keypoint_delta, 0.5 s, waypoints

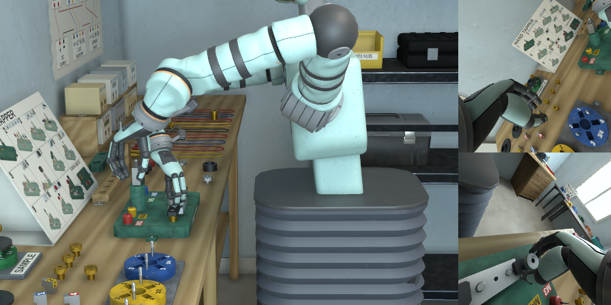R -135 551 1665, -1 100 1, 45 2 -89, 33, tips 13 16 105, 20 62 105, 5 62 105. L -187 400 1362, 0 100 0, 92 0 -39, 19, tips 13 -23 105, 20 -55 105, 5 -55 105. Base. Camera 617, 0 26 97, 100 1 0

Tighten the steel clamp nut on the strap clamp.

R500500499479501455528499541t500500500i500500500m500500500 L500500499505501498497501501t500500500m500499500 B500500500
